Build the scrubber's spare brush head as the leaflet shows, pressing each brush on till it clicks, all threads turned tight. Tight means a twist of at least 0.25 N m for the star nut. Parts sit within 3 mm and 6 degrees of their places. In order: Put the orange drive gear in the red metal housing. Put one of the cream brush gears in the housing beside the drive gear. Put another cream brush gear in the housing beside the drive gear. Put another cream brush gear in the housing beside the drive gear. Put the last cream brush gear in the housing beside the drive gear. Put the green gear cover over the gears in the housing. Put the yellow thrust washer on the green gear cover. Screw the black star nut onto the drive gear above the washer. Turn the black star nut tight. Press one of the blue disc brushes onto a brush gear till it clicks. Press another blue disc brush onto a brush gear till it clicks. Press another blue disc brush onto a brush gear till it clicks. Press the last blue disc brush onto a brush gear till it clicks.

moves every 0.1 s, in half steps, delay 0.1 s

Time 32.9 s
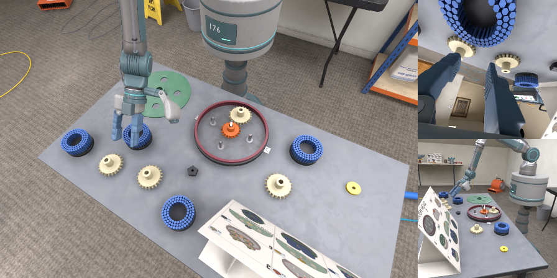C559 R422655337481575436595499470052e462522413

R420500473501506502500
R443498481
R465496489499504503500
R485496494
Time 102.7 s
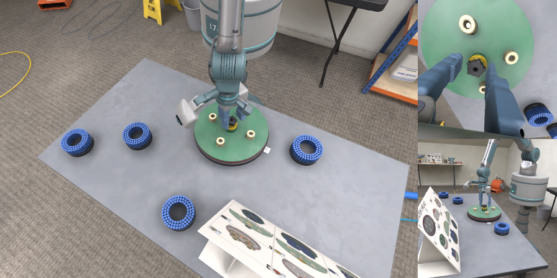C559 R505657357500600500428500430049e511507401

R520496493500386500500
R521496496498386501500
R521498502498386501500
R520498507500386500500
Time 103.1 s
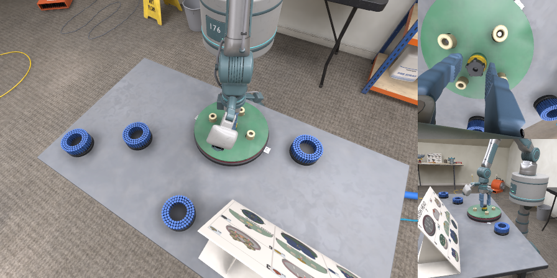C559 R509657356500600500494500400049e513508400

R521496511500386500500
R518496515500386500500
R513498520500386500500
R510498521501386499500
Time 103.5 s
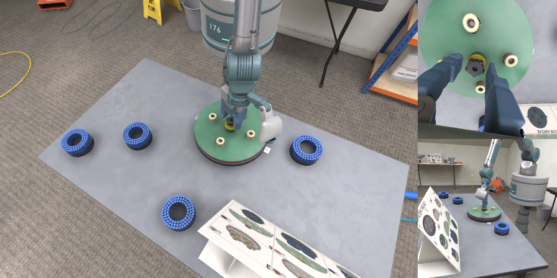C559 R513657357499600500570500429049e516507401

R507498524502386499500
R503498525500386500500
R498498525500386500500
R493496524500386500500
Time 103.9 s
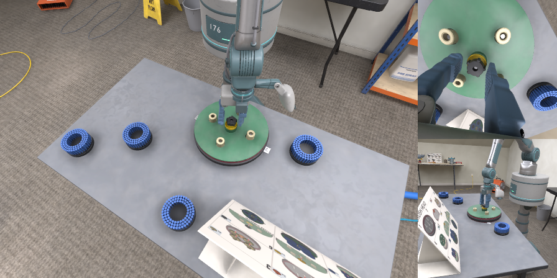C559 R515657362500600499599500515049e517505402

R486496521502386501500
R484498519502386501500
R482498516502386501500
R479498512500388500500
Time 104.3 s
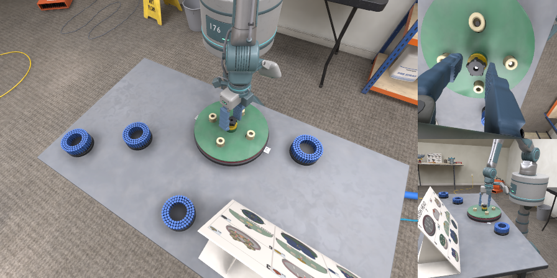C559 R512657366500600500563500577049e515504402

R477498507500386500500
R478498502501390502500
R486496495500410502500
R493496491500434502460
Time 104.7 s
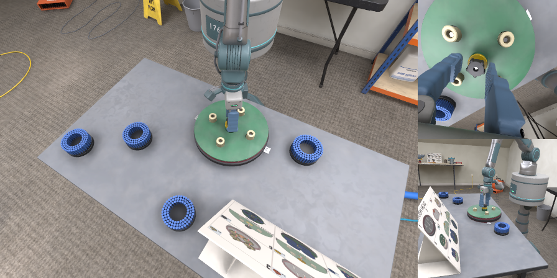C559 R508657367500600500478500598049e511504403

R498498493500464500460
R499498497500488500460
hold
R498498499497500501464
